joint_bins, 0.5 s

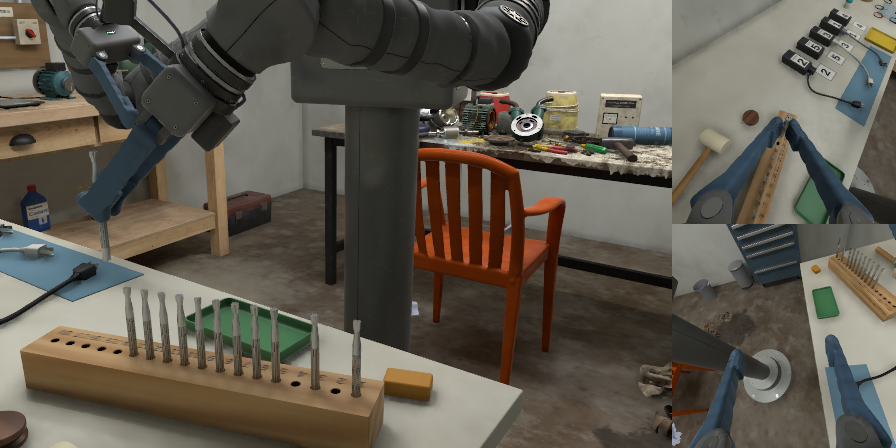R joints 17 52 6 125 -112 118 -71, 386 -239 252, 5 75 -66, 98 -16 -12, 124. L joints 76 7 -56 44 112 -82 155, 744 -51 209, 18 -67 -72, -97 -25 0, 6. Camera 1197 368 367, -89 -35 -30, -36 93 0

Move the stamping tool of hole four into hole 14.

128 128 128 128 128 128 128 255 120 126 129 123 123 136 117 0
